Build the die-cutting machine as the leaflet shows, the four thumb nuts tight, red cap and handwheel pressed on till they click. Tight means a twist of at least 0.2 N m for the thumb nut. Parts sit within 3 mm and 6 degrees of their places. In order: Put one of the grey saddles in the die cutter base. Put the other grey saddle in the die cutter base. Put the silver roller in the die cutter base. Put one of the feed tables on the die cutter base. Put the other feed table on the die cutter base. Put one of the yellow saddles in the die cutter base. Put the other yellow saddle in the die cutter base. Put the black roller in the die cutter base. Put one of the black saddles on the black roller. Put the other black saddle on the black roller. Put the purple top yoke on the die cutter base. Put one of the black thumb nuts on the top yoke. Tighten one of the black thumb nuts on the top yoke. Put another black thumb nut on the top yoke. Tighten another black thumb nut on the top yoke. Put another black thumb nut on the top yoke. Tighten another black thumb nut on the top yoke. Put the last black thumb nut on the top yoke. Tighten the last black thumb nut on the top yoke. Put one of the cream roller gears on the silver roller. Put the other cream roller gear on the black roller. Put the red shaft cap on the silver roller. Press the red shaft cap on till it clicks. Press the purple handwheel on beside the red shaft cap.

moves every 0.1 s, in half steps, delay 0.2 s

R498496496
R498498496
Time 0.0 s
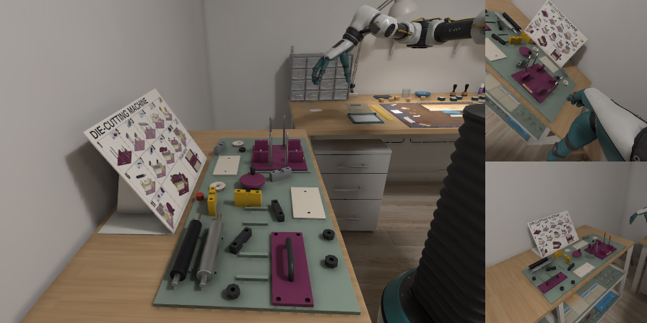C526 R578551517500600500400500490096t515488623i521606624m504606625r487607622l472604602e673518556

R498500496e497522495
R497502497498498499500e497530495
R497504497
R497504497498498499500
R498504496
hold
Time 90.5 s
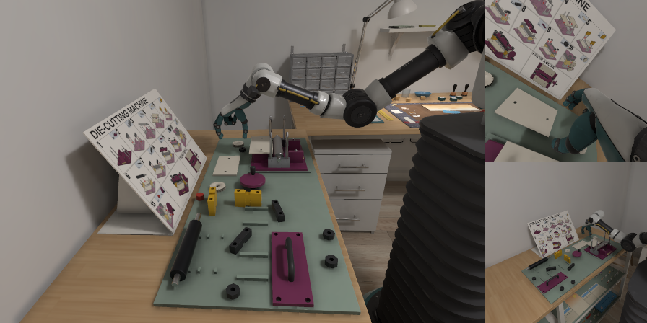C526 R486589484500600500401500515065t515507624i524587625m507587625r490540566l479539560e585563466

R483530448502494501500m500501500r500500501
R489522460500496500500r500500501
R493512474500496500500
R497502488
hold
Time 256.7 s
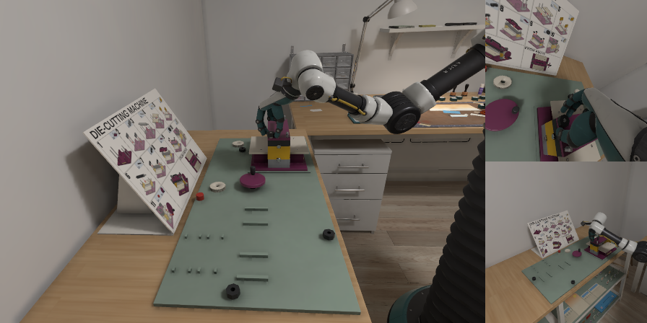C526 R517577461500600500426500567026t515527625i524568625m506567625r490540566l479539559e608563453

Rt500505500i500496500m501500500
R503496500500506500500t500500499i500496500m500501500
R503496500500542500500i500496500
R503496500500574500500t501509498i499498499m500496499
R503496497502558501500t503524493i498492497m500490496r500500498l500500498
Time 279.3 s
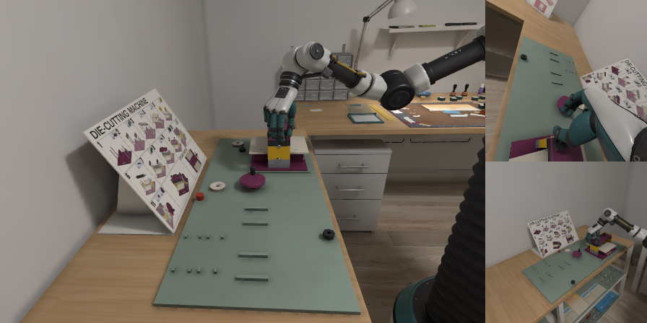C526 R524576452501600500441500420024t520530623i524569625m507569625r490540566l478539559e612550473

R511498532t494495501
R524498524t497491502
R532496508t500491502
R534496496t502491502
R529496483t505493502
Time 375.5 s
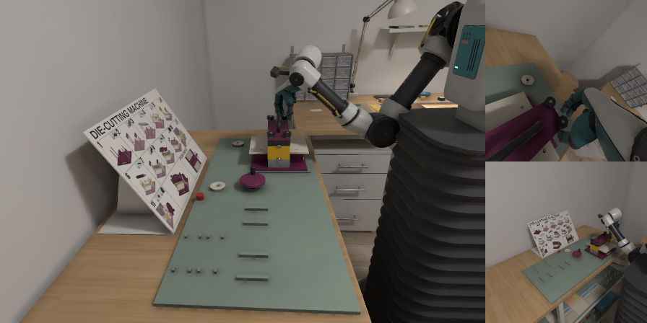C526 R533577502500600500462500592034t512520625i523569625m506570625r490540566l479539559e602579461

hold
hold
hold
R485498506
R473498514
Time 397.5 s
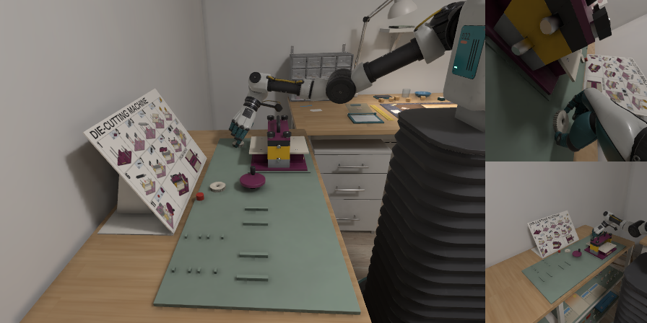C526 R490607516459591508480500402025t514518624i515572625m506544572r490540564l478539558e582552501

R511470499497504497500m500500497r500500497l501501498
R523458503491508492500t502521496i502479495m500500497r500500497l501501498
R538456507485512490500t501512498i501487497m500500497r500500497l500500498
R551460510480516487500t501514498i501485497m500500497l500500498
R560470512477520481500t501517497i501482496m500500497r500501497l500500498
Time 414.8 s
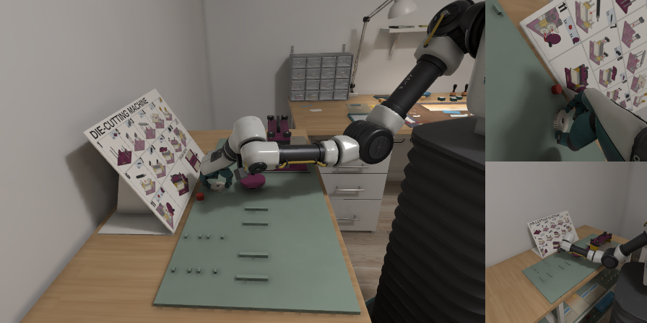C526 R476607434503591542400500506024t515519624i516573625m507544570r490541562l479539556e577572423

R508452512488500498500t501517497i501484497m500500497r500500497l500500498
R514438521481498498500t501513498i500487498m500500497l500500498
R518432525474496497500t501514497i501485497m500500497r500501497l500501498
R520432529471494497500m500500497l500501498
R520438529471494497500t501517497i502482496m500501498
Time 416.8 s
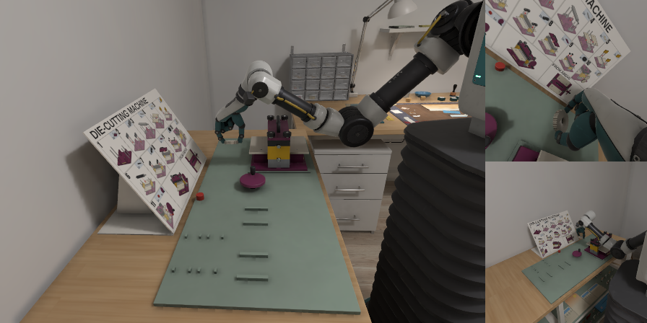C526 R488585476507599511402504522025t515519624i516573626m507545563r490543556l478541551e578572455

B509498457
B505499473
hold
hold
hold
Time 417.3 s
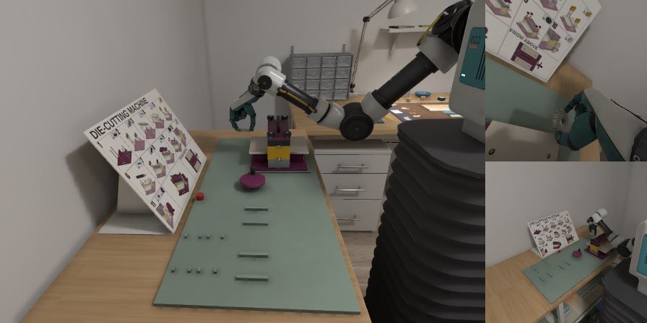C526 R497585496508599510406504535025t515519624i516573626m507545563r490543556l478541551e583572463

hold
hold
R508490506497500500500
R520480513493500502500
R536464529486498504500
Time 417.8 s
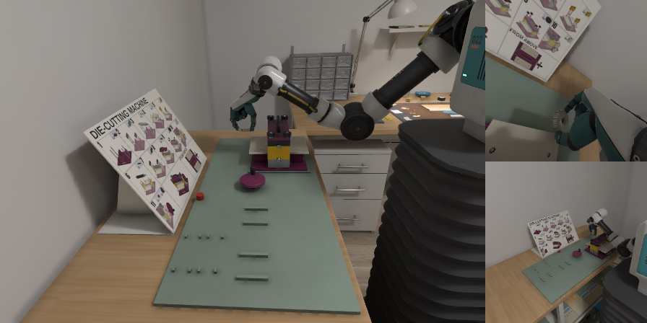C526 R497584496508599509406505534025t515519624i516573626m507545563r490543556l478541551e583572464

R549452542479498504500
R560442553475498503500t500515497i501485497
R566442555473496504500t501518496i502483496
R566456555472496506500t501521496i502480495
R562472550473496504500t502524494i503477493
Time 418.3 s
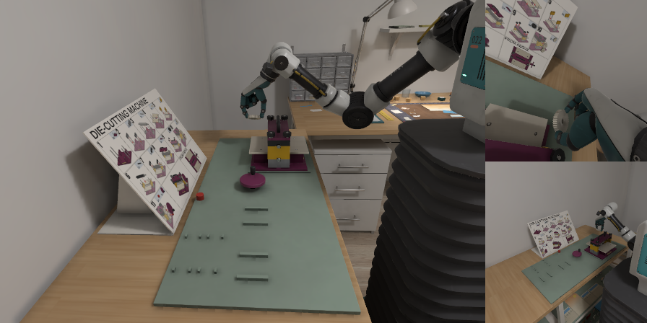C526 R509573507505600492405507532025t515519624i515573626m507545563r490543556l478541551e596566490

R558486546472498503500t502528493i503473492
R553498543473498504500t502529492i503472491
R551508541473498504500
R545514536471496505500
R537520530467496506500
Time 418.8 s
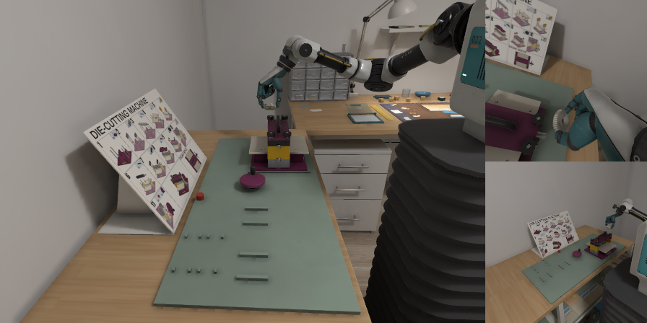C526 R524571519502595469404511527024t515519624i514572625m507545563r490543556l478541551e625540519

R522522523464498507500
R508522512464500507500
R502526501464498507500
R501528498464496507500t501520495i504480495
R501526496464496507500t500513498i503487498
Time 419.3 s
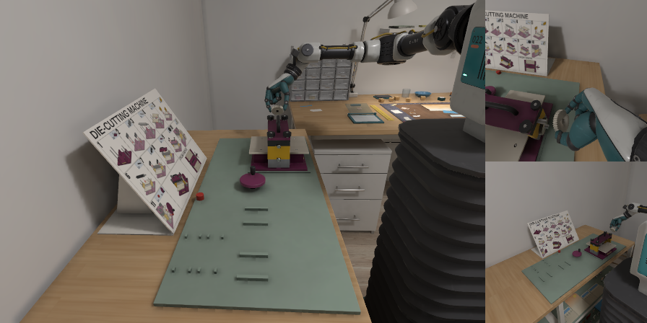C526 R529577523499580441403513520024t515519624i514572625m507545563r490543556l478541551e630530523

R501526496465496505500
R502528494465496505500
R502528494465496505500i501487497
R501524493468498505500
R499520492472498506500
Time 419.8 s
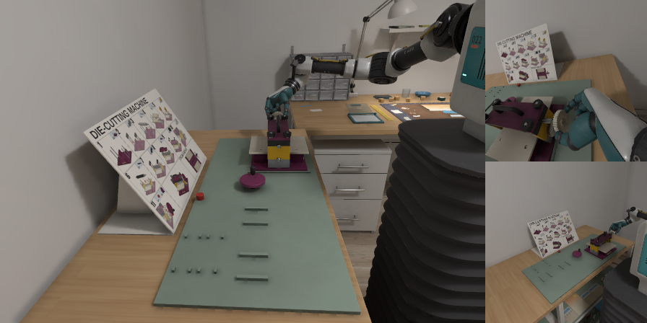C526 R529585522498557418402513512025t514519625i516573626m507545563r490543556l478541551e622544517

R500514490479498504500
R502508491488498503500
R502502494
hold
R503496497500500500500
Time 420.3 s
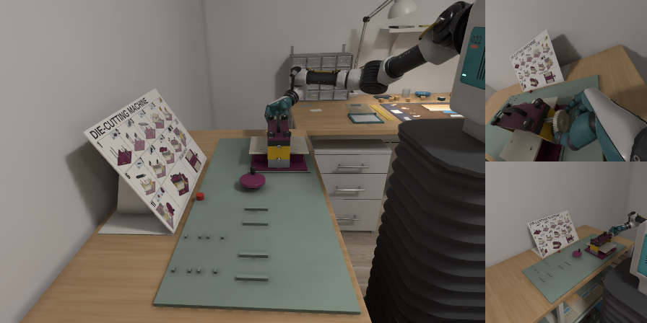C526 R529588520498542409401512508025t514519625i515573625m507545563r490543556l478541551e615549513

hold
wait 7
R502494488501500508500
R499494479500502516500
R501496473499502520500t502514497
R501496473501500518500
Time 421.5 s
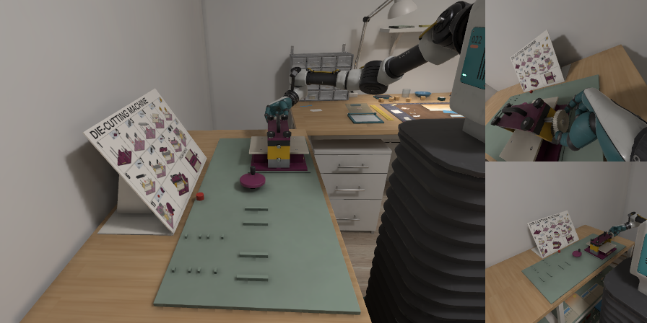C526 R528588519496542409401508508025t514519625i515573625m507545563r490543556l478541551e618549514

R500496477500500513500
R499496482
R500496487
R500496490
hold
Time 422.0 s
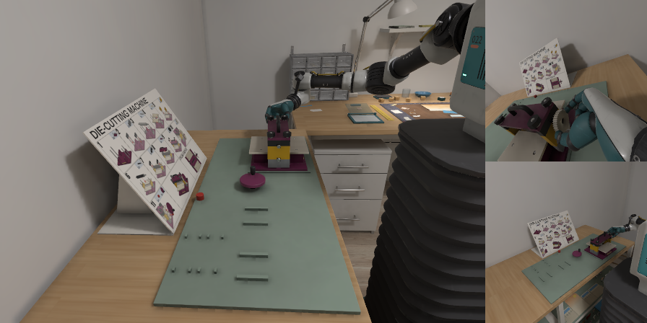C526 R528588513491541409400497509025t515519624i515573625m507545563r490543556l478541551e622550514

hold
R503496497
hold
R501496496
R501496493
R500496487
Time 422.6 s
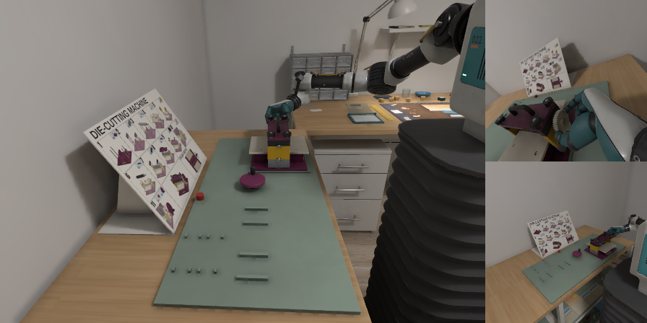C526 R528588513491541409400497509025t515519624i515573625m507545563r490543556l478541551e622550514

R501496483
R501496480
R501496483
R502496488
hold
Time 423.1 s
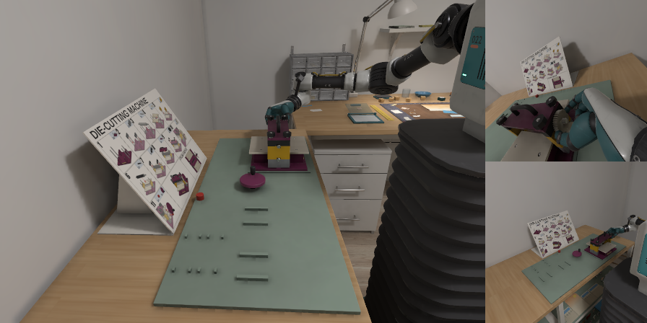C526 R528588509491541409400497509025t515519624i515573625m507545563r490543556l478541551e624550514

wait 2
Rt500507499i500493499
Rt499500500i500499500
Rt500498500i500502500
Rt500496500i500504500
Rt500494500i500506500m500499503r500499502l500499501
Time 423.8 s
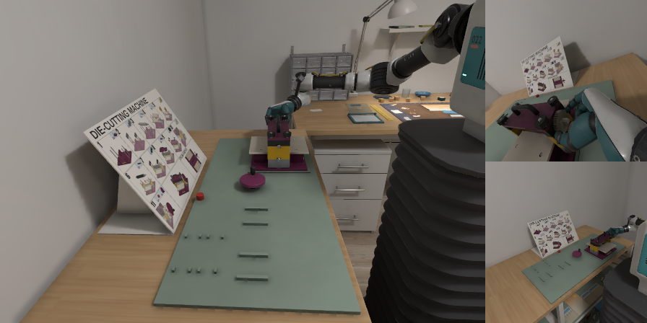C526 R528588509491541409400497509027t514518624i515575626m507545563r490543556l478541551e624550514

Rt500496500m500499507r500497503l501497503
Rm500498507r500498506l501498505
R500496497m500500506r500499504
R501496498m500500505l500500502
R502496501r500500502l500501503
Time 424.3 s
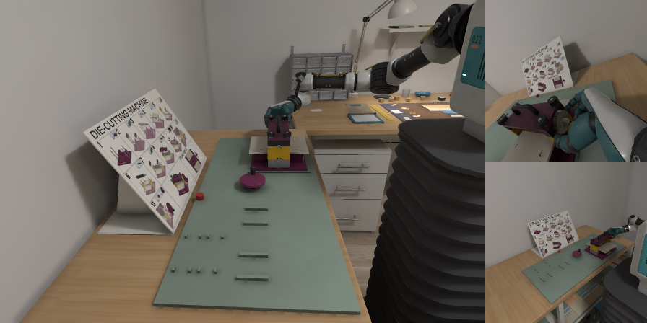C526 R528588509491541409400497509034t514513624i515581626m507543570r490540561l479539555e624550514

R502496510r500500502
R502496520r500500502l500500502
R504496527r500500502l500500501
R505496532r500500502
R503496531r500500502l501500501
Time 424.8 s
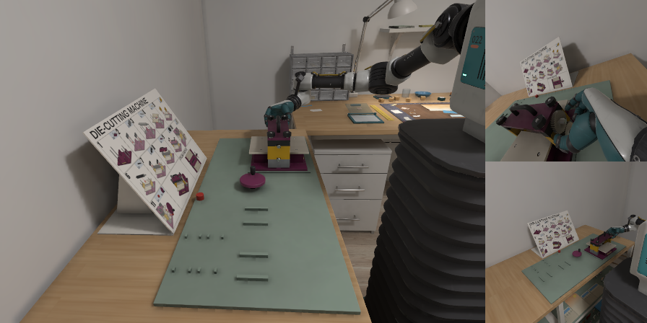C526 R528588512491541409400497509034t514513624i515581626m507543574r490540564l478539558e622550514

R504496521
R504496511
hold
hold
hold
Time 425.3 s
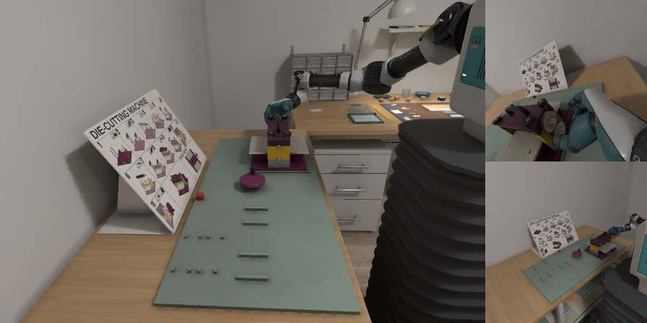C526 R528588519491541409400497509034t514513624i515581626m507543574r490540566l479539559e618550514

R500484497503498503500t500505500i500495500
R500466497509496505500
R501440496515490510500t500505500i500495500
R499424492520486513500t500504500i500495500
R491422480523482516500t500504500
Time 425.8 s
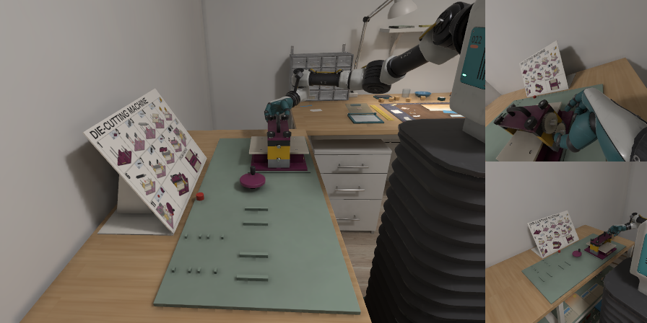C526 R528584519492544411400495506028t514517624i515577626m507543574r490540566l479539559e620547516

R480434464525480517500t501501500i501497500
R469456447526480518500t501510499i501488498m500500499r500500498l500500499
R459474433526480518500t500501500i500499500m500500501r500500501l500499500
R455488425526480518500i500503500r500500501
R453492424526480518500r500500501l500500501
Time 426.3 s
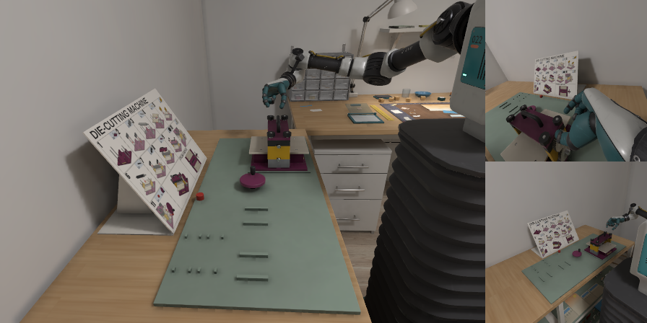C526 R523569511498563422403480486016t515524624i516567625m507543573r490540565l479539559e617544516

R453494424526480518500
R453494421526480518500
R453494421527480517500
R453494421527480517500
R455494422526480518500
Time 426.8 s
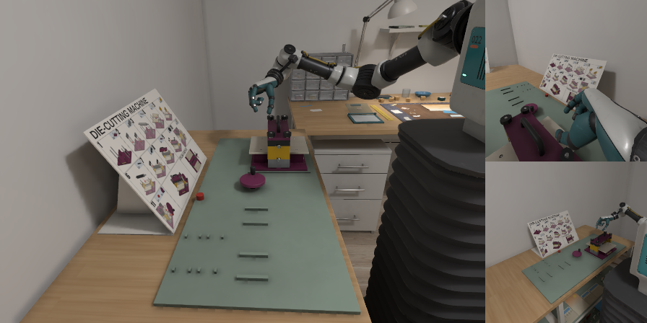C526 R510569492500579439412471463021t515521624i516572625m507543575r490540566l479539560e604555505

R455494422528480520500
R455494422528480520500
R456494421526480518500
R457494422526480518500
R456494424526482518500
